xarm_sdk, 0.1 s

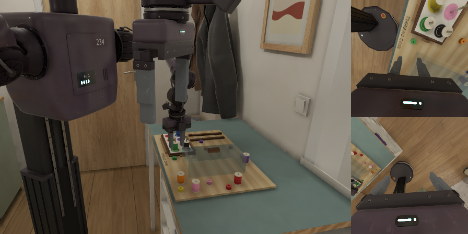R 466 -212 451, 0 0 -100, 0 -100 0, 110. L 265 309 107, 0 1 -100, 62 78 0, 40. Base. Camera 623 -545 559, -37 87 -34, 92 40 1
right.set_servo_cartesian([465.6, -211.9, 450.7, 180.0, 0.0, 0.0])
right.set_gripper_position(850)
left.set_servo_cartesian([264.7, 309.2, 106.8, 179.7, -0.3, 141.4])
left.set_gripper_position(306)
base.move(0.0, 0.0, 0.0)

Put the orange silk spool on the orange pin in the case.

right.set_servo_cartesian([465.6, -212.1, 450.6, 180.1, 0.0, 0.0])
left.set_servo_cartesian([289.1, 265.5, 108.0, 179.8, -0.3, 137.4])
